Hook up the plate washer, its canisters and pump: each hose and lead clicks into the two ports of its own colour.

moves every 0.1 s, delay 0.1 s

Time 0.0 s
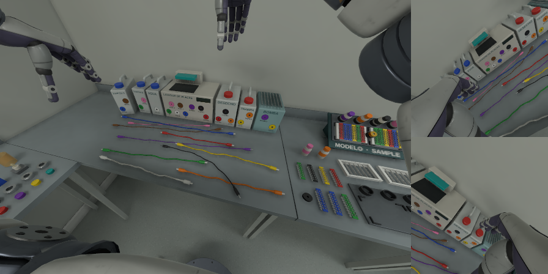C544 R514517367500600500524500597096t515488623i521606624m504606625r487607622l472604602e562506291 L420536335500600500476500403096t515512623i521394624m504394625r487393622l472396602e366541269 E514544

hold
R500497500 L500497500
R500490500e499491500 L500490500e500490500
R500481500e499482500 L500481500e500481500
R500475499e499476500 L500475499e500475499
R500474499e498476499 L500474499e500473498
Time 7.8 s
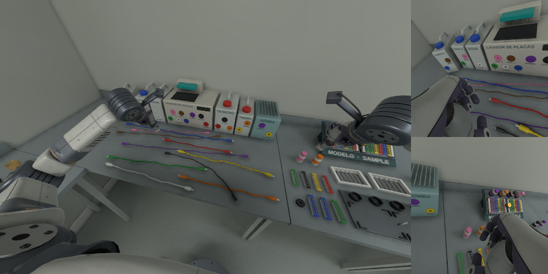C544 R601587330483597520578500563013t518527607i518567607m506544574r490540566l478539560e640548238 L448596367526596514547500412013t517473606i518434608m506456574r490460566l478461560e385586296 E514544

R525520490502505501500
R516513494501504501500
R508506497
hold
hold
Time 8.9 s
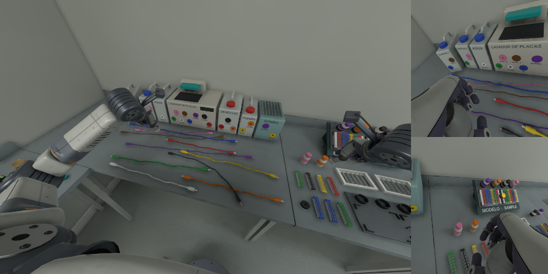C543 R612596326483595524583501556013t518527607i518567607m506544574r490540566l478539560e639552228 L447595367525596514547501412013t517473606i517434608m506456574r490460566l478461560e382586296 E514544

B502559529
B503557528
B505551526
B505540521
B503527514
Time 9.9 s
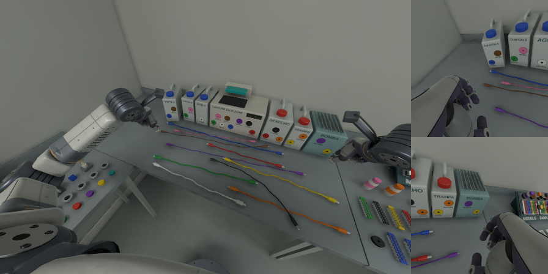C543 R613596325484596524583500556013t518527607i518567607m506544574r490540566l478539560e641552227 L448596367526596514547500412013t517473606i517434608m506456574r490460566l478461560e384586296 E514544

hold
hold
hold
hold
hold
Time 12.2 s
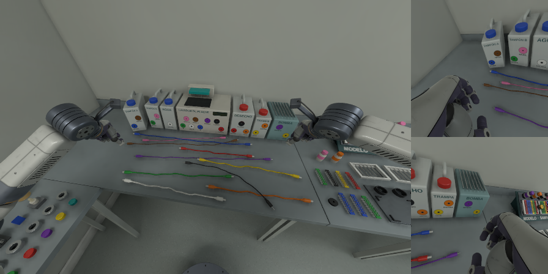C543 R586596350478596520567500574013t518527607i518567607m506544574r490540566l478539560e638555262 L416596349522596520567500426013t517473606i517434608m506456574r490460566l478461560e372586265 E500543

Re498515502
Re498516502
Re498517501
Re497517502
Re496518503
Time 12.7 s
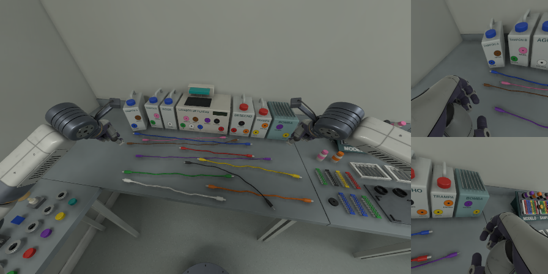C543 R586595350478596520567500574013t518527607i518567607m506544574r490540566l478539560e638562262 L416596349522596520567500426013t517473606i517434608m506456574r490460566l478461560e372586265 E500543

Re496520502
Re495522502
Re494522503
Re493525503
Re491527504
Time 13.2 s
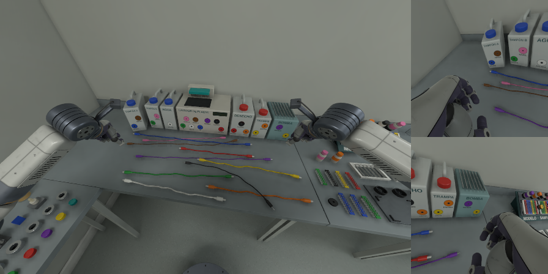C543 R586596350478596520567500574013t518527607i518567607m506544574r490540566l478539560e635573263 L416596349522596520567500426013t517473606i517434608m506456574r490460566l478461560e372586265 E500543

Re488530505
Re490523504
hold
hold
hold
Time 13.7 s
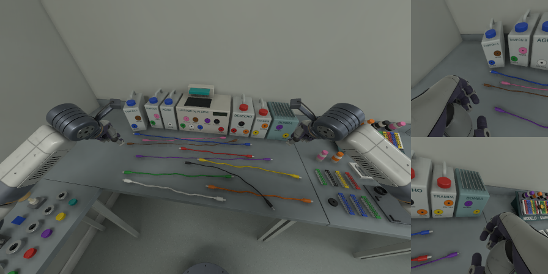C543 R586596350478596520567500574013t518527607i518567607m506544574r490540566l478539560e631584265 L416596349522596520567500426013t517473606i517434608m506456574r490460566l478461560e372586264 E500543

B500496494
B499488482
B497478467
B495468453
B496461442
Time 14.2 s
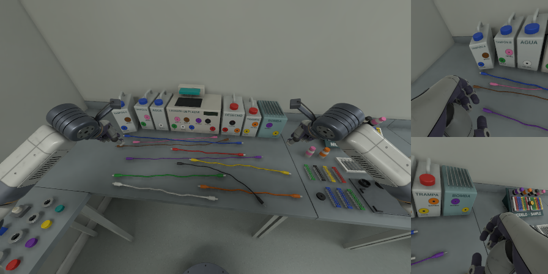C543 R586596350479596520567500574013t518527607i518567607m506544574r490540566l478539560e630584267 L416597349522596520567500426013t517473606i517434608m506456574r490460566l478461560e371586262 E500543

B497455433
B499450427
B502449425
B504450426
B506454431
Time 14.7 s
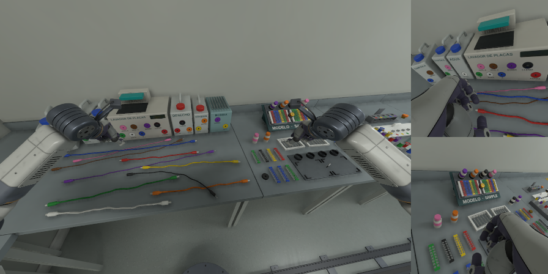C543 R586596350478596520567500574013t518527607i518567607m506544574r490540566l478539560e627584268 L416596349522596519567500426013t517473606i517434608m506456574r490460566l478461560e368586260 E500543

B508460440
B508468449
B507476462
B505486477
hold
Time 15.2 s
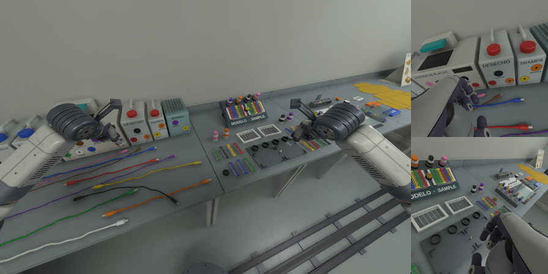C543 R586596350478596520567500574013t518527607i518567607m506544574r490540566l478539560e629584265 L415596349521596519567500426013t517473606i517434608m506456574r490460566l478461560e370586263 E500543

hold
hold
hold
hold
hold
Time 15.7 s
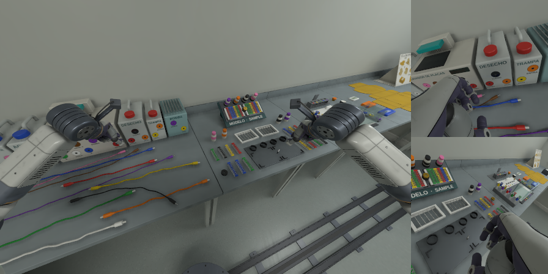C543 R586596350479596520567500574013t518527607i518567607m506544574r490540566l478539560e632584265 L416596349522596520567500426013t517473606i517434608m506456574r490460566l478461560e372586265 E500543

hold
hold
hold
hold
hold
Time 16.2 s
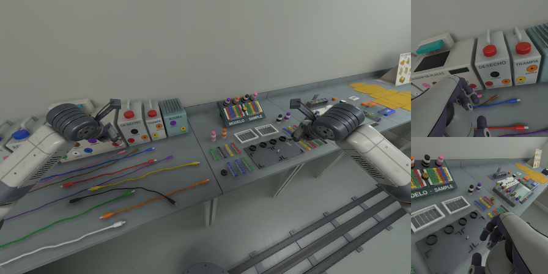C543 R586596350478596520567500574013t518527607i518567607m506544574r490540566l478539560e631584265 L416596349522596520567500426013t517473606i517434608m506456574r490460566l478461560e372586265 E500543

L502505501500501500500
L503511502500503500500
L506520505500506500500
L509528507500509500500
L512537509500512500500
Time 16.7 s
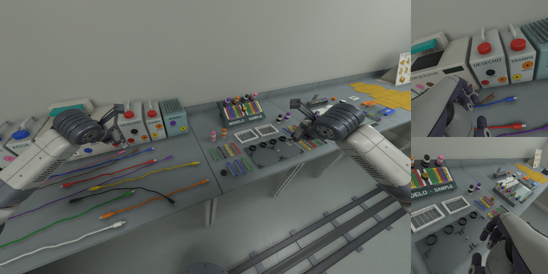C543 R586596350478596520567500574013t518527607i518567607m506544574r490540566l478539560e631584265 L418602351523596518563500422013t517473606i517434608m506456574r490460566l478461560e372588264 E500543

L512543510500513500500
L512548510500514500500
L511548509501514500500
L509542506501512499500
L506535504500509499500
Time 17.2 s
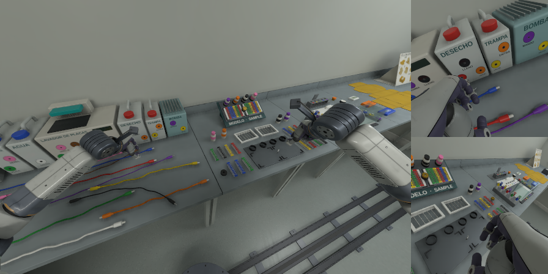C543 R586596350478596520567500574013t518527607i518567607m506544574r490540566l478539560e631584265 L424624355526596513543500410013t517473606i517434608m506456574r490460566l478461560e374594260 E500543

L504525503500506500500
L502517502
L501509501501501500500
hold
hold
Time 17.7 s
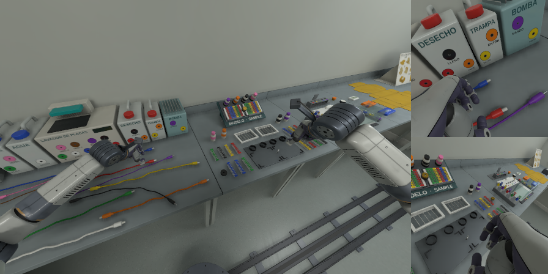C543 R586596350478596520567500574013t518527607i518567607m506544574r490540566l478539560e631584265 L425634356528595511536500407013t517473606i517434608m506456574r490460566l478461560e376598258 E500543

hold
hold
L503504501
L506510502499500500500
L509519503
L510523505500501501500
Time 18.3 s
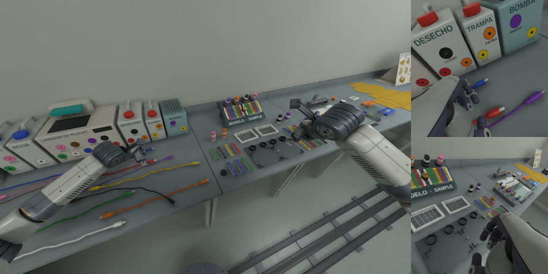C543 R586596350478596520567500574013t518527607i518567607m506544574r490540566l478539560e631584265 L427636357528595510536500407013t517473606i517434608m506456574r490460566l478461560e377599258 E500543

L509524503e508509503
L505520502
L502515501
L501510500
hold
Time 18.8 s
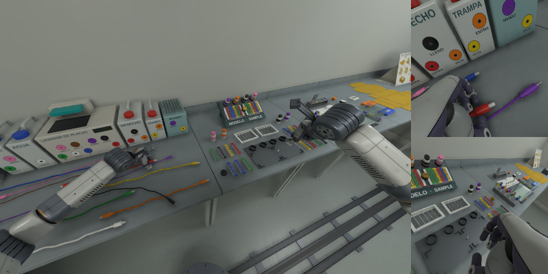C543 R586596350478596520567500574013t518527607i518567607m506544574r490540566l478539560e631584265 L430646358527596511535500406013t517473606i517434608m506456574r490460566l478461560e380604259 E500543

hold
L499505500499500500500t500501502
hold
hold
hold
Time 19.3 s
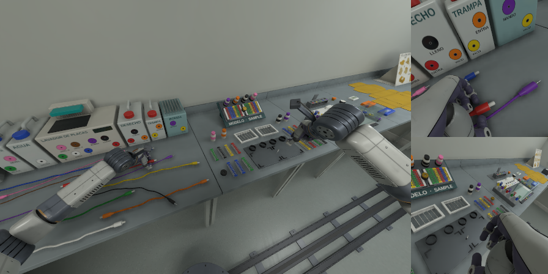C543 R586596350478596520567500574013t518527607i518567607m506544574r490540566l478539560e631584265 L429646358527596510535500406012t518472605i517434608m506456574r490460566l478461560e380604259 E500543

L500502500t499499502i500502500
L500501500t499496501i500505500
L500501501
Li501505500
Lt500497500i501505500
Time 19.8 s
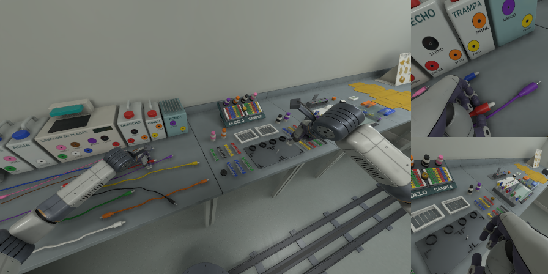C543 R586596350478596520567500574013t518527607i518567607m506544574r490540566l478539560e631584265 L430645358527596510535500406007t517469606i518438608m506456574r490460566l478461560e380604259 E500543

Li500505500
L500503500t500503501i500505500
Lt501495498i501506497
L500504500t502482491i504517488m500500497r500500497l501500498
L500503500t504471483i506525479
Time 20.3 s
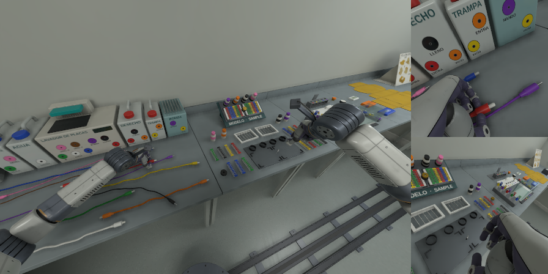C543 R586596350478596520567500574013t518527607i518567607m506544574r490540566l478539560e631584265 L430646358527596510535500406003t518468605i518443608m506456574r490460566l478461560e380604259 E500543

L502498501500499500500t504469479i507527476m500500497r500500497l501500497
L505494504m500500497r500500497
L513490510500498500500t504470478i507528476m500500497r500500497l500500498
L521488514500497500500i507529475m500500497r500500497l500500498
L529490519500496500500m500500497r500500497l500500498
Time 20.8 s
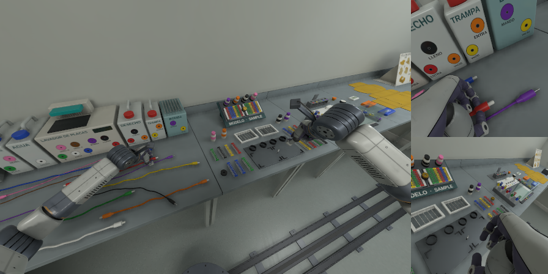C543 R586596350478596520567500574013t518527607i518567607m506544574r490540566l478539560e631584265 L433643360527596511537500407000t518464606i518441608m506456569r490460561l479460556e382605261 E500543

L535493524500495500500
L539497527500495500500m500500497r500499497l500499498
L540500527500495501500
L536504524500495501500m500500497l500499498
L531507520500496500500
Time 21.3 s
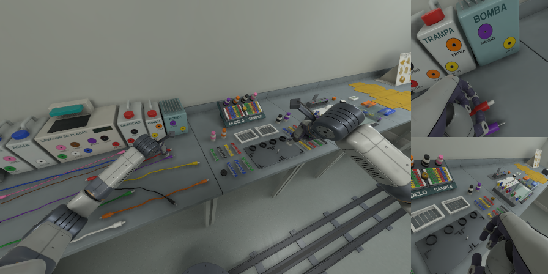C543 R586596350479596520567500574013t518527607i518567607m506544574r490540566l478539560e631584265 L451641373526596513545500411000t518464606i518441608m506456565r490459557l478459553e398612277 E500543

L522510515500497500500m500499498r499499499l500499498e522503515
L515510511501498500500
L508509506
L503506502r500498499
hold
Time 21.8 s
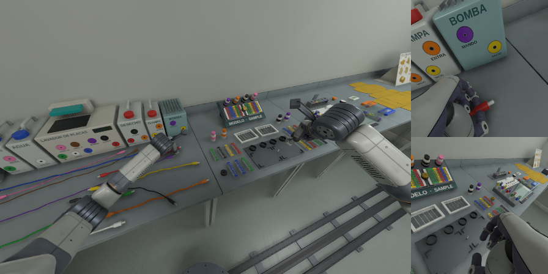C543 R586596350478596520567500574013t518527607i518567607m506544574r490540566l478539560e631584265 L460645379525596514548500412001t518463606i518441608m506455563r490458556l478458551e410614284 E500543

hold
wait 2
L500501500
Lt504473480i507529477
Lt502486492i503516491
Lt500501500i500501500
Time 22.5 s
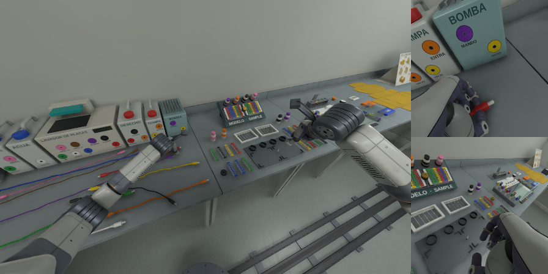C543 R586596350478596520567500574013t518527607i518567607m506544574r490540566l478539560e631584265 L460646379525596514548500412001t518464606i518441608m506455563r490457556l478458551e410614284 E500543

Lt500502500i500498500
Lt500504500i500496500
Lt499508501i499492499m500501503r500502502l500501502
Lt499509502i499492499m500502507r500501504l500501503
Lt499505500i499495499m500502507r500502507l501502506
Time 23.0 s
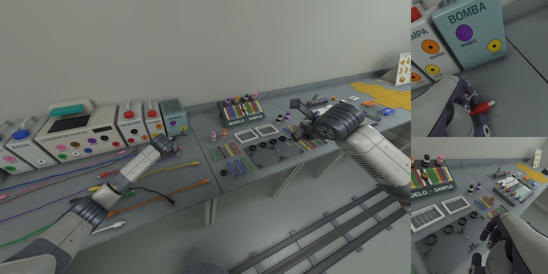C543 R586596350478596520567500574013t518527607i518567607m506544574r490540566l478539560e631584265 L460646379525596514548500412010t518470606i518435608m506456564r490458557l478459552e410614284 E500543

Li500499500m500501507r500501506l500500504
Li500501501m500500505r500500504l500500502
Lt500499500i500502500r500500502l500500502
Li500501500m500499502r500500502
hold
Lr500500502l501500501
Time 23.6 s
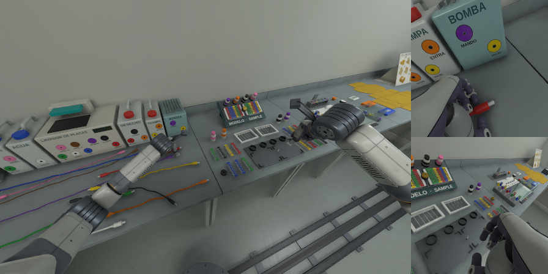C543 R586596350478596520567500574013t518527607i518567607m506544574r490540566l478539560e631584265 L460646379525596514548500412013t517473606i517433608m506457574r490459564l478460558e410614284 E500543

Ll501500501
L500496500
L500490500r500501500l500501501
L496481500
L490474500
L480470499500501500500
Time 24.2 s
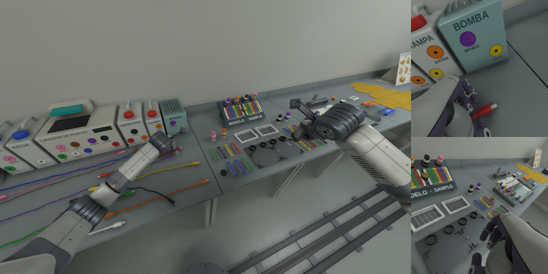C543 R586596350478596520567500574013t518527607i518567607m506544574r490540566l478539560e631584265 L459641379525596514548500412013t517473606i517433608m506456574r490460566l478461559e409613285 E500543

L470471498
L458478497500502500500e470485491
L450487497e466485485
L444495496500502500500e465486480
L444501496499502500500e468487478
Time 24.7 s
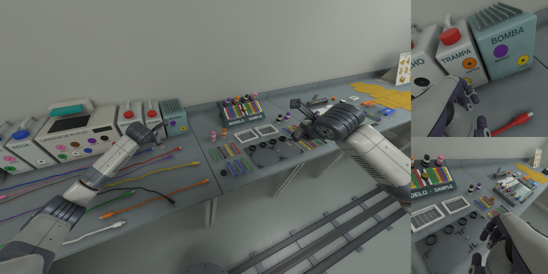C543 R586596350478596520567500574013t518527607i518567607m506544574r490540566l478539560e631584265 L440630377526596514546500411013t517473606i517433608m506456574r490460566l478461559e397607282 E500543

L449505496499502500500
L457507497
L469509498500501500500
L480509499
L490507500
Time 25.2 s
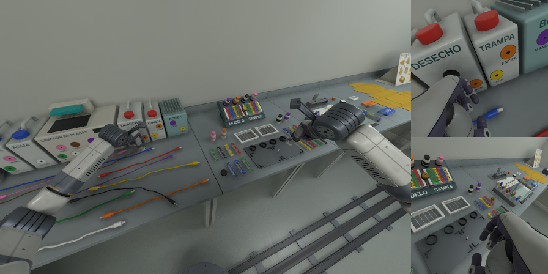C543 R586596350478596520567500574013t518527607i518567607m506544574r490540566l478539560e631584265 L419633376526596512543499410013t517473606i517433608m506456574r490460566l478461559e385602272 E500543

L496503500
hold
hold
L501501500
L503505501
L506511503
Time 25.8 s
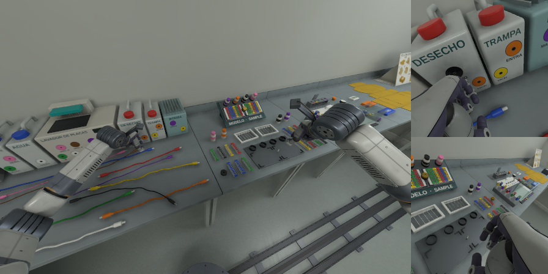C543 R586596350478596520567500574013t518527607i518567607m506544574r490540566l478539560e631584265 L417634376526596512544500410013t517473606i517433608m506456574r490460566l478461559e384602271 E500543

L510518505501501499500
L511523506
L509524504
L505521502
L502514501
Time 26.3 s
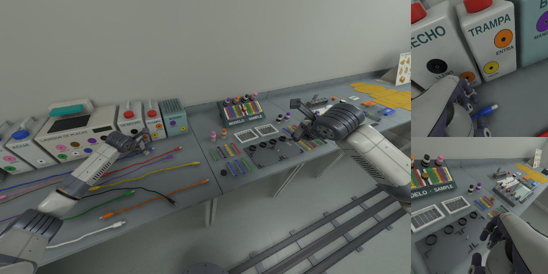C543 R586596350478596520567500574013t518527607i518567607m506544574r490540566l478539560e631584265 L421643378527596513543500410013t517473606i517433608m506456574r490460566l478461559e388606272 E500543

L500509501
hold
L500504500
hold
Lt500501501
hold
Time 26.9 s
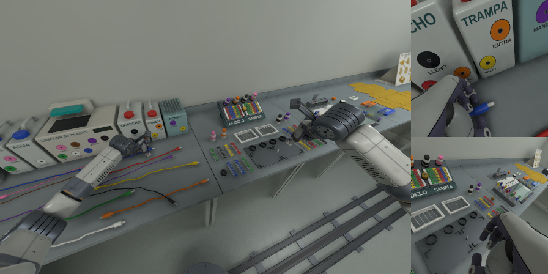C543 R586596350478596520567500574013t518527607i518567607m506544574r490540566l478539560e631584265 L422646379527595513543500410012t518472606i518434607m506456574r490460566l478461559e389607272 E500543

L500502500
L500500500
L500498500t499501502
hold
hold
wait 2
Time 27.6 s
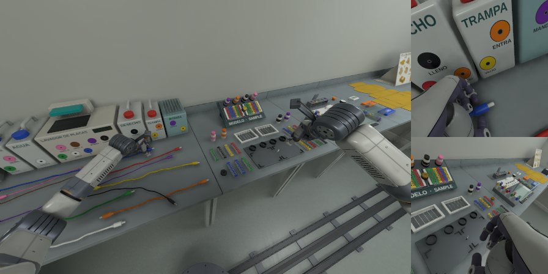C543 R586596350478596520567500574013t518527607i518567607m506544574r490540566l478539560e631584265 L422646378527595513543500410013t517473608i517433608m506456574r490460566l478461559e389607272 E500543

Lt501494499i501505500
hold
hold
Li500505500
Li500505500
Lt500499500i500505500
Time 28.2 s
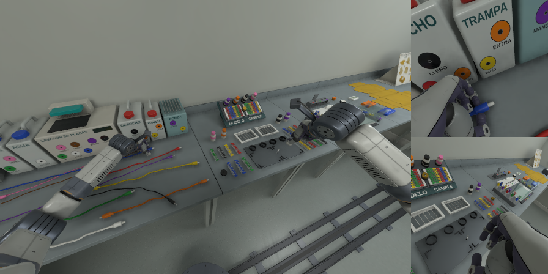C543 R586596350478596520567500574013t518527607i518567607m506544574r490540566l478539560e631584265 L422646378527595513543500410004t518467607i518439608m506456574r490460566l478461559e389607272 E500543

Lt500497497i501505497
Lt502483490i503515490m500500497r500499498l501499498
Lt504473481i506523480r500500497
Lt505472480i506525479m500500497l501499497
Lt505471479i506527478m500500497r500500497
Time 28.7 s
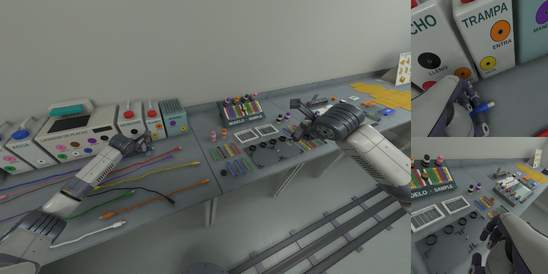C543 R586596350478596520567500574013t518527607i518567607m506544574r490540566l478539560e631584265 L422646378527596513543500410001t518465605i519442607m506456571r490460564l479460557e389607272 E500543

Lt504471480m500500497r500500497l500500498
Lm500500497r500500497l500500498
L500501500m500500497r500500497l500500498
hold
Li507528477m500500497r500499497l500499498
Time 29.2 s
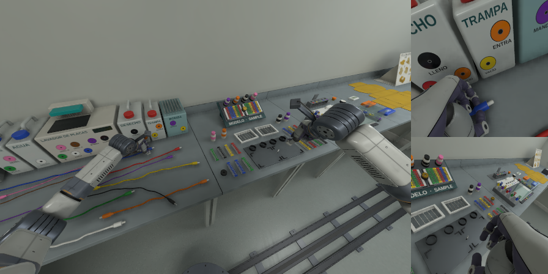C543 R586596350478596520567500574013t518527607i518567607m506544574r490540566l478539560e631584265 L422646378527595513543500410000t519464605i518441607m507456567r490460560l479460554e389607272 E500543

L500501500
Lm500500497l500499498
hold
L499496499500499500500m500499498r500499499l500499499
L498489499499497500500
L497480498498494499500
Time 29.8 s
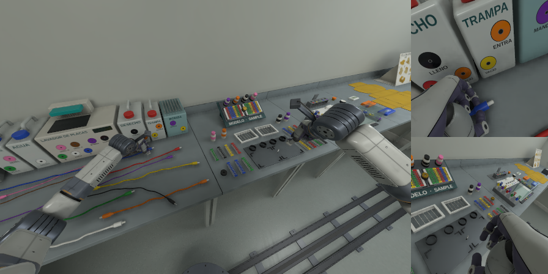C543 R586596350478596520567500574013t518527607i518567607m506544574r490540566l478539560e631584265 L421645378527596513544500410000t519464605i518441607m507456563r490459557l478458551e389607272 E500543

L495474497497491499500i507528476r499499499
L491471495496487498500
L486471493495485497500e495489506
L481475490495483497500
L476480488495482496500
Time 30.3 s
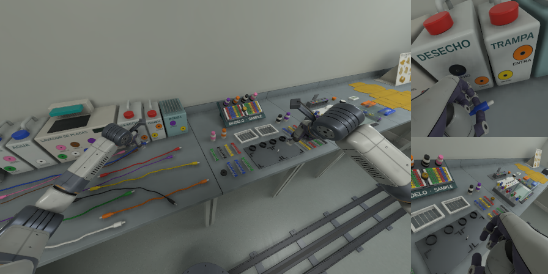C543 R586596350478596520567500574013t518527607i518567607m506544574r490540566l478539560e631584265 L417632375528595512560493421000t519464605i518441607m507455562r490458556l478458551e388604274 E500543

L473487485494482496500
L470492483494482496500
L469496482495482496500
L467498482496482495500
L467500482496482495500
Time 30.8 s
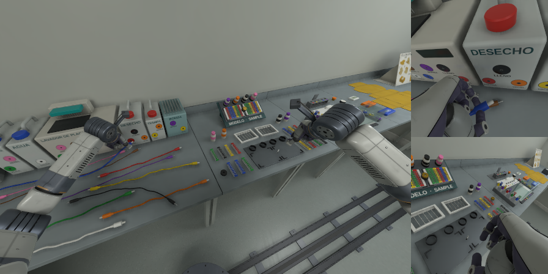C543 R586596350478596520567500574013t518527607i518567607m506544574r490540566l478539560e631584265 L403627367530594514581482445000t519464605i518441607m507455562r490458556l478458551e384601271 E500543

L466500482496481495500
L468501482496482494500
L468501482497482494500e489494486
L467501481497482494500
L467500481498482494500
